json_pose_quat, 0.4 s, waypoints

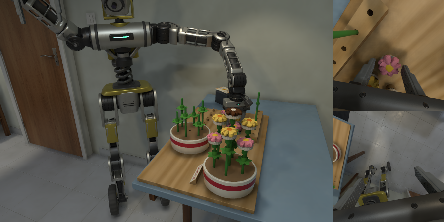R 401 -268 552, 0 0 -100, 0 -100 0, 110. L 426 473 60, 0 0 -100, -10 -99 0, 58. Base. Camera 1354 -16 572, -90 16 -40, 19 98 -4
{"right": {"position": [0.401, -0.268, 0.552], "rotation": [0.000, -1.000, 0.000, 0.000], "gripper": 0.110}, "left": {"position": [0.426, 0.473, 0.060], "rotation": [0.001, -0.999, 0.051, 0.001], "gripper": 0.058}, "base": [0.000, 0.000, 0.000]}

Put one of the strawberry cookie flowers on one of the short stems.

{"left": {"position": [0.426, 0.473, 0.052], "rotation": [0.000, -0.999, 0.051, 0.000]}}
